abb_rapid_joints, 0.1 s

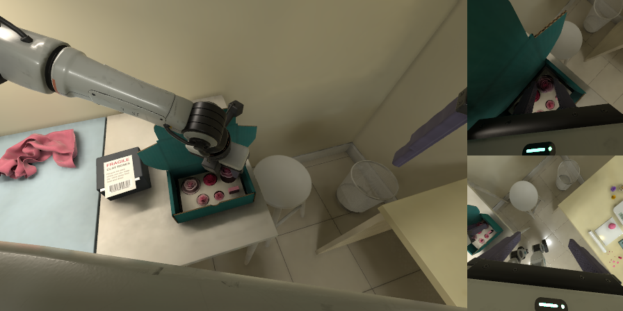R joints 99 68 -65 135 -71 111 -85, 312 -276 319, 13 -6 -99, -42 -91 0, 128. L joints 95 25 -118 112 -113 60 -101, 436 65 68, 26 -8 -96, -29 -96 0, 45. Torso joints 387. Base. Head 7 55. Camera 141 9 565, 57 7 -82, 13 -99 0
T_ROB_R: MoveAbsJ [99.5,67.9,-65.4,134.8,-71.0,111.0,-85.3], vmax, fine, tool0;
T_ROB_R: g_MoveTo 128.0;
T_ROB_L: MoveAbsJ [95.4,24.5,-118.3,112.5,-113.2,60.0,-100.6], vmax, fine, tool0;
T_ROB_L: g_MoveTo 44.6;
Set_torso [387.4];
Set_base [0.0,0.0,0.0];
Set_head [7.3,55.1];

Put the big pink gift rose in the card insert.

T_ROB_L: MoveAbsJ [94.9,24.4,-118.5,112.2,-113.8,59.8,-100.3], vmax, fine, tool0;
T_ROB_L: g_MoveTo 42.1;
